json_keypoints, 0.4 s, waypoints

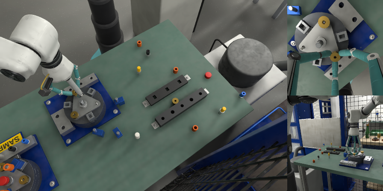R 228 -459 86, 0 0 -100, -98 21 0, 21, tips 0 -17 199, 15 8 198, -14 8 199. Base. Camera 593 -598 742, -21 35 -91, 86 51 -1
{"arm": {"points": [227.8, -460.0, 206.5, 247.5, -463.7, 86.4, 207.6, -455.2, 86.5], "thumb": [0.0, -16.8, 198.7], "index": [14.7, 8.1, 198.4], "middle": [-14.5, 8.5, 198.9]}, "base": [0.0, 0.0, 0.000]}

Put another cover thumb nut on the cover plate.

{"arm": {"points": [228.9, -459.0, 208.2, 232.8, -470.8, 88.2, 224.3, -446.4, 88.3], "thumb": [0.0, -10.6, 197.0], "index": [0.5, 2.0, 193.2], "middle": [-3.3, -0.6, 194.9]}}
